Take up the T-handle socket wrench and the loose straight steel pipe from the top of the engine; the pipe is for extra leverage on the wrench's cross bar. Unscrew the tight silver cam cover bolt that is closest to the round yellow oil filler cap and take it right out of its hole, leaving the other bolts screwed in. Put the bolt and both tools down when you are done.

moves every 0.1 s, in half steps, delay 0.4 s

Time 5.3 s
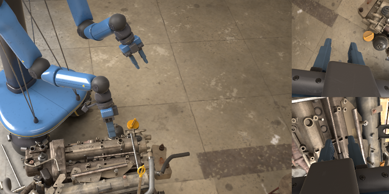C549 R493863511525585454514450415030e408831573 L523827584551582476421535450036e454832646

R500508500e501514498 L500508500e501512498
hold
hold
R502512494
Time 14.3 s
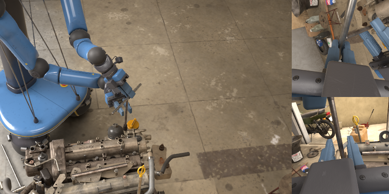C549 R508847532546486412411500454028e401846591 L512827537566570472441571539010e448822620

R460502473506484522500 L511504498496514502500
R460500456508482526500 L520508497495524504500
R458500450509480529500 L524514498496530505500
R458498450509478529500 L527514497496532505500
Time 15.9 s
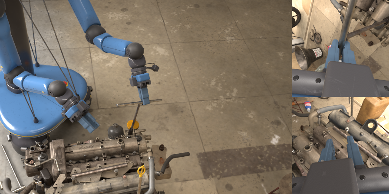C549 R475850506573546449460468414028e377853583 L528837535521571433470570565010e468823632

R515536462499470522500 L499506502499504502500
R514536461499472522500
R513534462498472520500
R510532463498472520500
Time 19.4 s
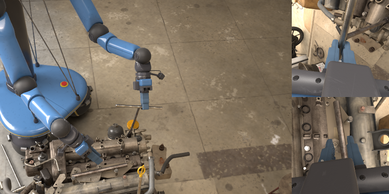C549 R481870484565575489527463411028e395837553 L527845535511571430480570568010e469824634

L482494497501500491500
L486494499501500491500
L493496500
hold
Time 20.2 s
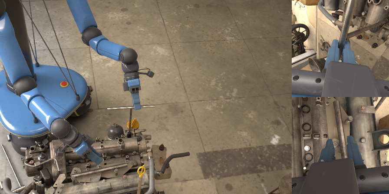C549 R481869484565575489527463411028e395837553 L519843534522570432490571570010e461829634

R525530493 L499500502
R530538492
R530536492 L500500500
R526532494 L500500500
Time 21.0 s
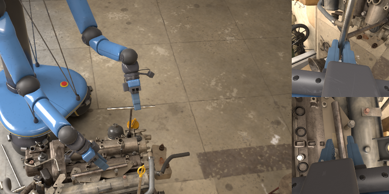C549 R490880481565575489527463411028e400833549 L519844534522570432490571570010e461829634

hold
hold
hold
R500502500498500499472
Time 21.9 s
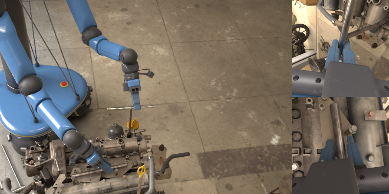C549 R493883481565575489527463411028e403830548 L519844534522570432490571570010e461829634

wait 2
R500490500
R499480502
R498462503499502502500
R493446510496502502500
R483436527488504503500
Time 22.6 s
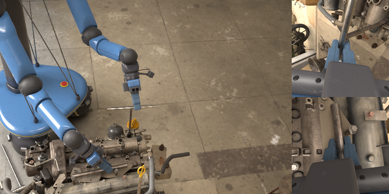C549 R493883481565575489527463411018e403830548 L519844534522570432490571570010e461829634

R470436545482506504500
R462434556478510506500
R455434562475510507500
R455434566473510507500
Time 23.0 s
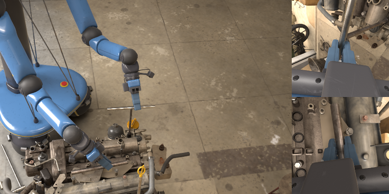C549 R492875482564575486526461412018e400835553 L519844534522570432490571570010e461829634

R455432566473512507500
R455432566474512508500
R456436567474512508500
R459446574474512508500
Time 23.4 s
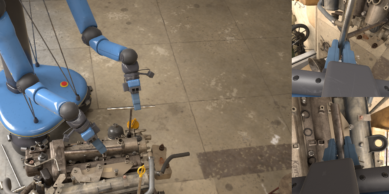C549 R483860495559574468522447418018e393845567 L519844534522570432490571570010e461829634

R463454582471510509500
R466460584471510509500
R470466579474510508500
R477476562481508506500
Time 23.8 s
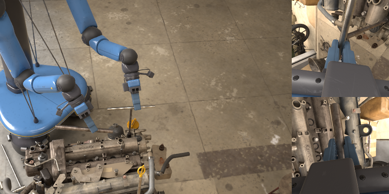C549 R473846510551569448519432429018e387850580 L519844534522570432490571570010e461829634

R487486542488506503500
R493494520493502503500
hold
R500498500
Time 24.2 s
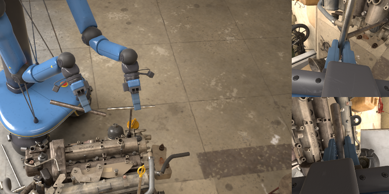C549 R465838528542560432518421442018e381853589 L519844534522570432490571570010e461829634

hold
R502498501
R509500504499500502500
R518502506
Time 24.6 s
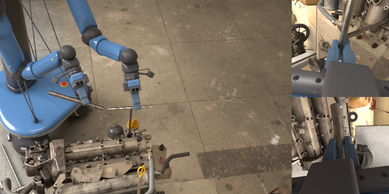C549 R464837531540557428518419445018e380853590 L519844534522570432490571570010e461829634

R518500506
R514498505
R509498501
R504498501
R503500500
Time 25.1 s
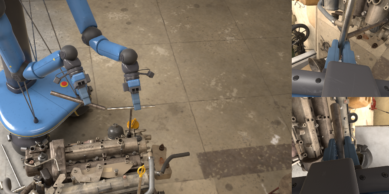C549 R467837532540557428518418445018e382852590 L519844534522570432490571570010e461829634

R502502497
R502504497
R501506496
R500510493502494494500
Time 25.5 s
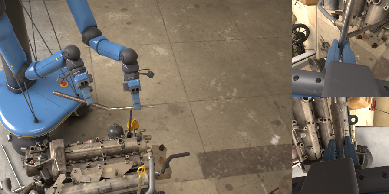C549 R468837532540557428518419445018e384852590 L519844534522570432490571570010e461829634

R500514490503486485500
R501516488502482480500
R504514488502482480500
R504512491505482479500
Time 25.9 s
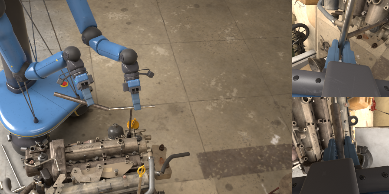C549 R469838531542556429517418445018e381853590 L519844534523570433490571570010e461829634

R506510492504484481500
R504504495501490488500
R500500500
hold
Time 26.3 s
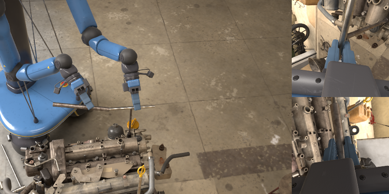C549 R470842529560550438511417445018e370854592 L519844534522570432490571570010e461829634

hold
hold
R502498501
R506498502
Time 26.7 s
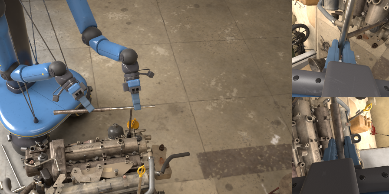C549 R471843528568546442508417444018e368855593 L519844534522570432490571570010e461829634

R510498503
R510498503
R510498503
R510496503
R510496503
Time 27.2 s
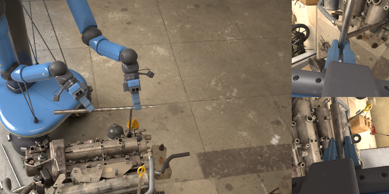C549 R472843528568546442508417444018e369854592 L519844534522570432490571570010e461829634

R509498501
R509498501
R510498503498500499500
R510498503
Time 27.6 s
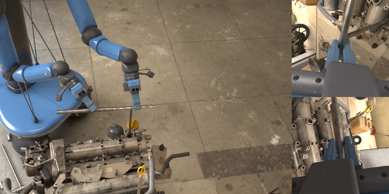C549 R474843528567546442508417444018e371854591 L519844534522570432490571570010e461829634

R506498502
R504498501
hold
hold
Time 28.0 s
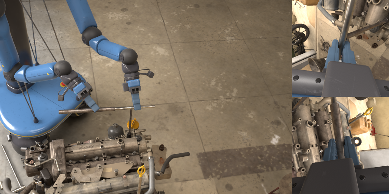C549 R477843529568545442508417445018e372854591 L519844534522570432490571570010e461829634

hold
R497498500500500500530
hold
hold
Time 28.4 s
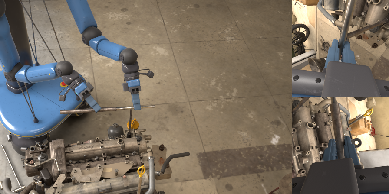C549 R477843529568545442508417445018e373854591 L519844534522570432490571570010e461829634

hold
hold
hold
hold
hold
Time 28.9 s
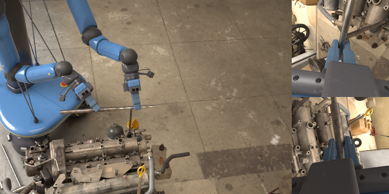C549 R477843529568545442508417445032e373854591 L519844534522570432490571570010e461829634

R496500499499504502508
R487502493496508502500
R475506487493512503500
R460510481488520506500
R450510476486526509500
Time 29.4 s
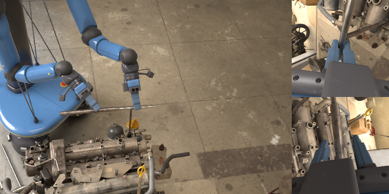C549 R477843529567545442508417445055e373854591 L519844534522570432491571570010e461829634

R446510473484530508500
R443510473484530508484
R443510473483530510500
R440512467486530509500
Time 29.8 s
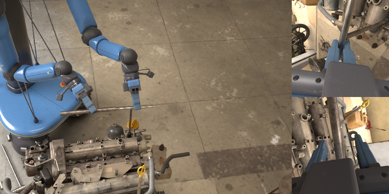C549 R470845525558543431504414450056e369854593 L519844534522570432490571570010e461829634

R432516458490530510500
R432518454493528510500
R444516455496524509500
R463512463498516506500
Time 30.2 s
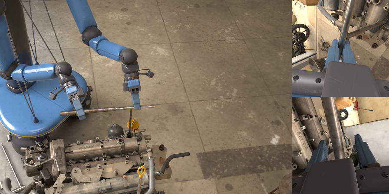C549 R458847519537537415500408460056e365855594 L519844534522570432490571570010e461829634

R482506477499508502500
R494502488
hold
hold
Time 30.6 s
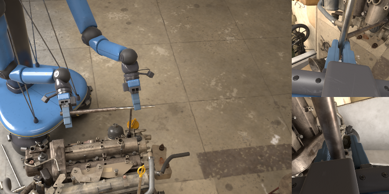C549 R444851509518535408500406465040e364855594 L519844534522570432490571570010e461829634

R502500501500500500460
hold
hold
hold
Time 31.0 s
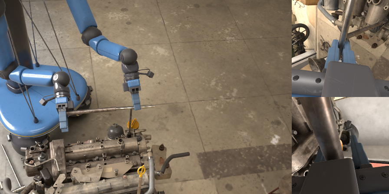C549 R443852507516534407499406465040e365855594 L519844534522570432490571570010e461829634

hold
R500498500500500500500
L502498501499500502526
hold
hold
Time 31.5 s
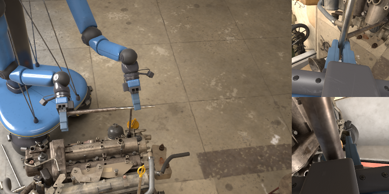C549 R443852507516534407499406465021e365855594 L519844534522570432490571570010e461829634

hold
hold
hold
L499500502502500501540
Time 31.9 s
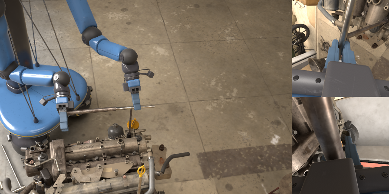C549 R443852507516535407500406465021e365855594 L519844534522570432490571570016e461829634

R499498502500500500500 L503502502504502501540
R499496502 L508506506509502501540
R500494500500500503500 L516510509515502506529
R500492500500500503500 L523514512521502508500
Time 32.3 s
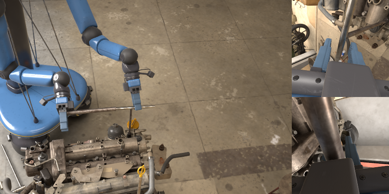C549 R443852507516534407500406465021e365855594 L519844534522570432490571570043e461829634

R499492502500500503500 L528516516524502508500
R497490500500500503500 L529516518526504509500
L529514518527504510500
R500494500500500500500 L529514518526502509500
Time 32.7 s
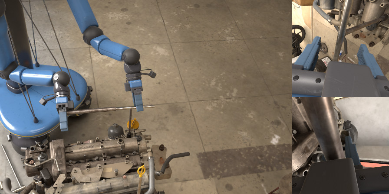C549 R443851507515534407502406466021e365855594 L522846535518577438489564576080e465824631

L527516517526502509500
L524514518524502508500
R499498502 L519510518518502506500
L512508518512502504500
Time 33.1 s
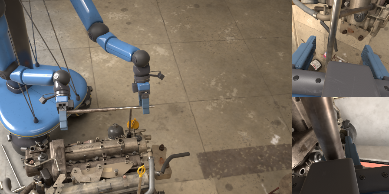C549 R443850507514535407504406466021e366855594 L529850539511588455487547588094e473812625

L505504514
L500502510502500501500
hold
hold
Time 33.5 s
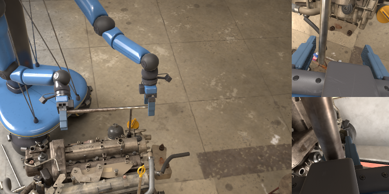C549 R442849507514534407504406466021e366855594 L534853543505595469487531594094e478799621

hold
hold
hold
L500500500
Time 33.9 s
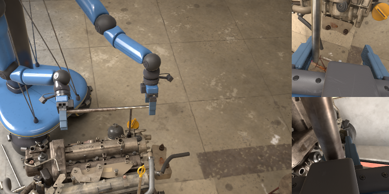C549 R442849507514534407504406466021e366855594 L534854545505596471487530595094e478800622

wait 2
R515500469501486498500 L493498513506486502500
R531500436501474498500 L488496523510472503500
R540498425501468498500 L484498525507468500500
R545498424501468498500 L483500527503466500500
R553498423501468498500 L480502528502466501500
R562496421501466498500 L479502532502464501500
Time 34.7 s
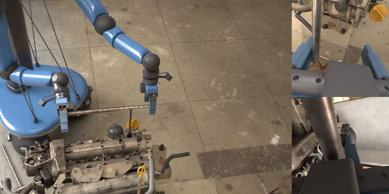C549 R446850500524535409508406466021e367855592 L533853547506597475477526594094e477802622

R570496423502464501500 L475502534502464501500
R579496421502464501500 L473504537502464501500
R588496423502464501500 L468504538500462500500
R594496424502464504500 L466504537500462500500
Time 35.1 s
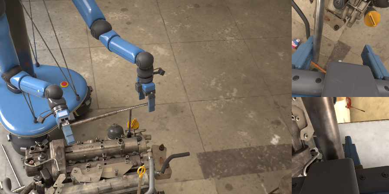C549 R456850486546534418515406470020e372854586 L529853550513597478454525585094e472810624

R599500431502464504500 L465504532500462500500
R599502441503466502500 L464502526500462500500
R598504450503466502500 L463502520498462499500
R595504458503468502500 L462502515497462500500
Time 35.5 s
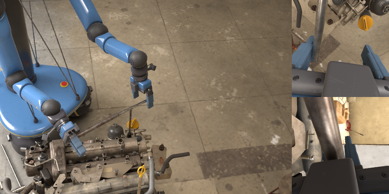C549 R470849473567532433522405476020e381850572 L525853554517597483434524571094e468817626

R596504470503468502500 L466502513497462500500
R590502479503470502500 L469504509500464500500
R569500486502476501500 L474502501500472500500
R550498492502480501500 L480498497500478500500
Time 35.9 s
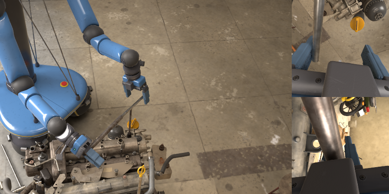C549 R490849463583533454528406483020e394838554 L518853558521597488417524550094e463822627

R544498497502482501500 L482496497500482500500
R542496501501484498500 L486498499500484500500
R526496502501490498500
R509496501502496501500
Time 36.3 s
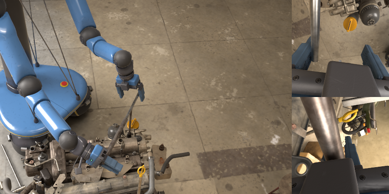C549 R506850460589534471532406488020e405822540 L512853558523597493408524530094e459824627

R504498505 L502498504
R502498504
R499498502502500501500
R498498499 L499500502497498500500
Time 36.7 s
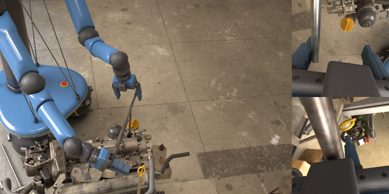C549 R512850459592534478532406491020e410811534 L511853558524597495406524524094e458824626

L501500508493498500500
L503498520487500501460
L506498536478500504460
L508500547472498504460
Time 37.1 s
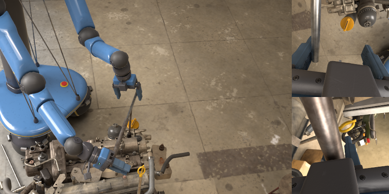C549 R512850460591534478533406491020e410811534 L511853559524597494406524523094e458824626

L506502544468498504500
L502502531465498504460
L498502516464496506460
L495504504464496506473
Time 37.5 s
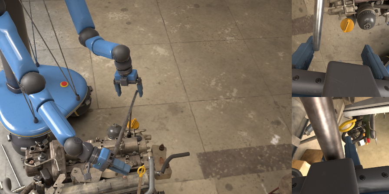C549 R512850460591534478533406491020e410811534 L512853566522595479405526518085e457833636

L493506500465498504500
L493504500465498504500
L494502498464498506500
L494504501464498506500
